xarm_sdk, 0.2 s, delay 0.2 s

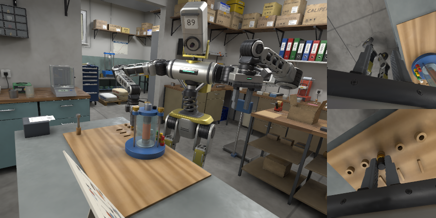R 308 -241 902, 0 1 -100, 59 80 1, 14. L 402 350 1151, 0 0 -100, 59 -81 0, 37. Base. Camera 1154 440 1301, -84 -47 -26, -51 86 9
right.set_servo_cartesian([307.6, -241.2, 901.9, 179.7, -0.2, 143.6])
right.set_gripper_position(111)
left.set_servo_cartesian([401.7, 350.4, 1150.8, -179.9, 0.1, 36.3])
left.set_gripper_position(288)
base.move(0.0, 0.0, 0.0)

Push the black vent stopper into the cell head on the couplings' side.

right.set_servo_cartesian([317.3, -221.9, 958.0, 179.6, -0.1, 144.6])
right.set_gripper_position(0)
left.set_servo_cartesian([401.6, 350.6, 1150.8, -179.9, 0.1, 36.3])
